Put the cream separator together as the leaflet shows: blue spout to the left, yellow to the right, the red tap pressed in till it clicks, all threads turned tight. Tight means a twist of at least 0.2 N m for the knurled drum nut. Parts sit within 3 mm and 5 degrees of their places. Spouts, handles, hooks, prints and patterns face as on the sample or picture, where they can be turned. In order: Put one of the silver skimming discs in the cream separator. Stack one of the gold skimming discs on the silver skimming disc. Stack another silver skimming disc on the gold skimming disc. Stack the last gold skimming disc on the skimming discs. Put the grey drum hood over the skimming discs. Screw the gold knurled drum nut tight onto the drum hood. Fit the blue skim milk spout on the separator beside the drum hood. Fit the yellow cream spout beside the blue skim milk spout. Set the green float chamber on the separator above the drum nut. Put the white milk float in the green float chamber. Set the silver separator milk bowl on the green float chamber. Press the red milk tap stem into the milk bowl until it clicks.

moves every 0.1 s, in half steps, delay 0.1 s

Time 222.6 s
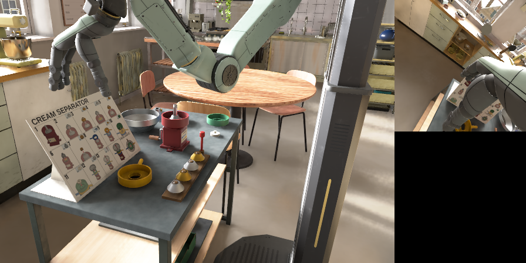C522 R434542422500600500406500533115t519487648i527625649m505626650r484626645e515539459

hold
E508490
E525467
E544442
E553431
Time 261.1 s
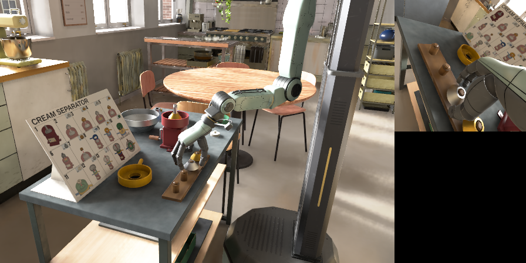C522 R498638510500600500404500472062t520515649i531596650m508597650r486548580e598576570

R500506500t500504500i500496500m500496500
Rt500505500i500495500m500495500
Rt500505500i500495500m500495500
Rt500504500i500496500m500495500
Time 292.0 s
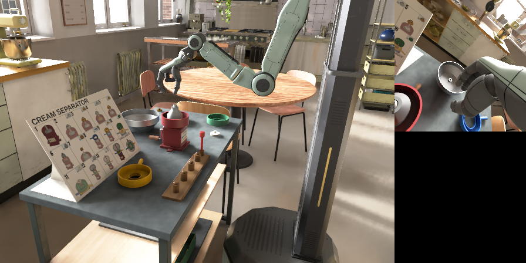C522 R468591608499600501407499537037t519528648i531585650m508585649r486548580e571572578

R473510600500510500500
R473510600500510500500
R474510601503512501500
R474510601503512501500
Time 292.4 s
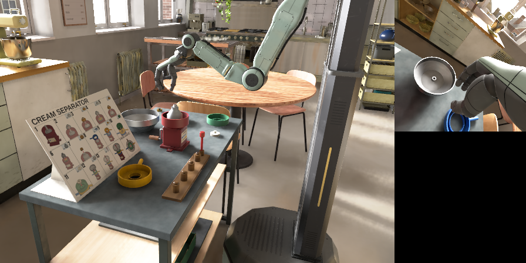C522 R462593631500600500410500544038t519528648i531585650m508585649r486548580e563568587

R475508599501510502500
R472508598501510502500
R473510600502510499500
R473510600502510499500
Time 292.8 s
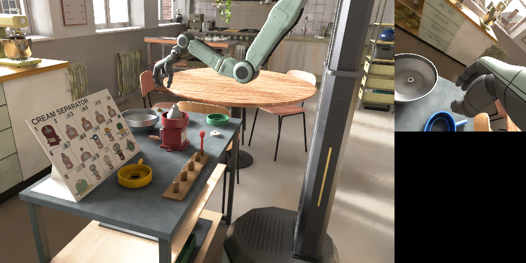C522 R456595653500600500414500551038t519528648i531585650m508585649r486548580e554562598

R473510600503510501500
R473510600503510501500
R473510600501510502500
R473510593501510502500
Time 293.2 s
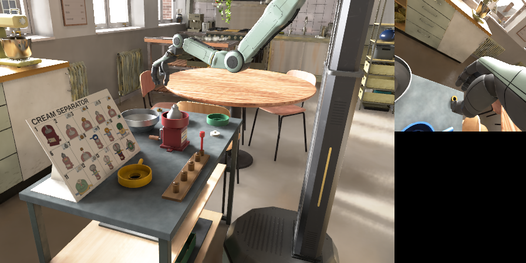C522 R450598675501600499418501557038t519528648i531585650m508585649r486548580e545552610

R475512584503510501500
R478512574503508501500
R481510558503506501500
R486508542503504501500
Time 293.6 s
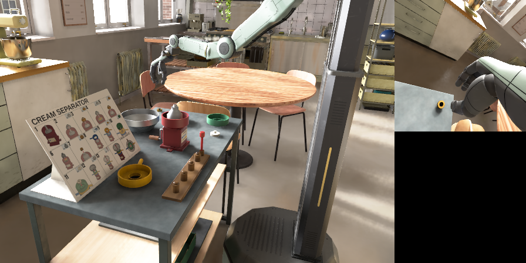C522 R446600692501600499421501562038t519528648i531585650m508585649r486548580e538539622

R492506520
hold
hold
hold
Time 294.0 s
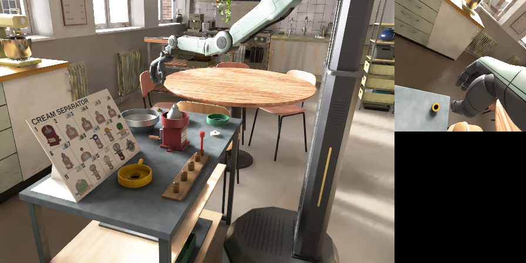C522 R445601695500600500422500562038t519528648i531585650m508585649r486548580e536536623

hold
hold
R500504500
R500516500e500516500
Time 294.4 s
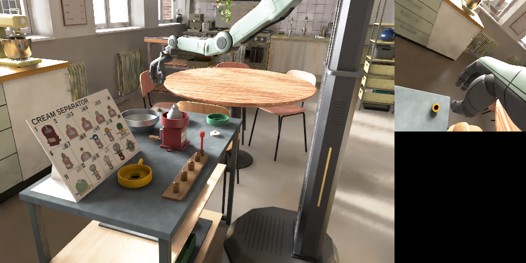C522 R445601695500600500422500562038t519528648i531585650m508585649r486548580e536536623

R499530498e500534500
R499542498e500544500
R498550501e500542500
R500554500e500540500
